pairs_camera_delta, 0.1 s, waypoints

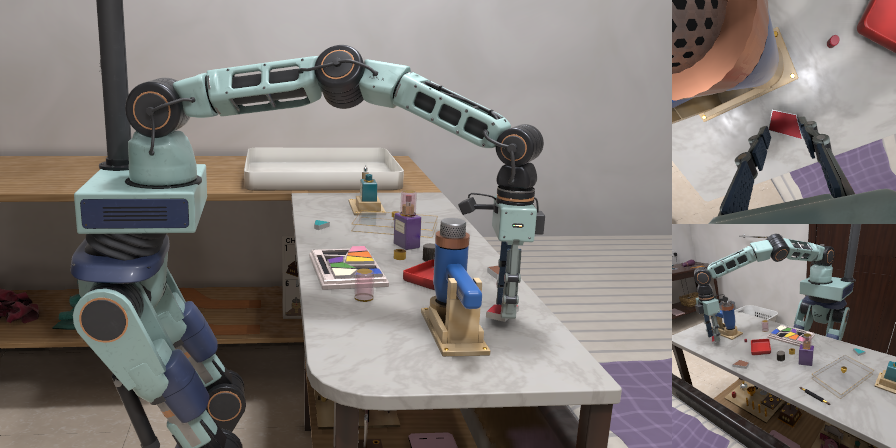R 306 137 1319, -2 96 27, 8 -26 96, 50. Base. Camera 537, 2 -96 -28

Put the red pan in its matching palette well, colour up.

position x=-1 y=-43 z=+65 rotation rx=+0.6 ry=-20.8 rz=-6.0 grip=-9 | base forward=+0 left=-1 turn_left=+0.0
